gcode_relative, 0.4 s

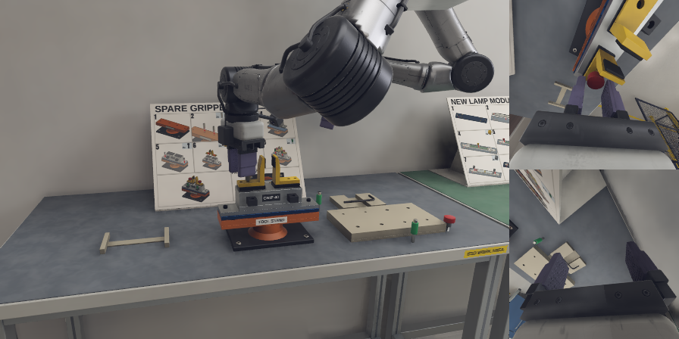R 189 -233 209, 23 0 -97, 0 -100 0, 94. L 358 167 166, 0 0 -100, -68 74 0, 29. Base. Camera 179 923 392, 19 -94 -28, -98 -20 0

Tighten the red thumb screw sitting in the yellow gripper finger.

T2 G91 G1 X-4.9 Y3.4 Z0.0 A0.4 B0.2 C25.0 S0.1
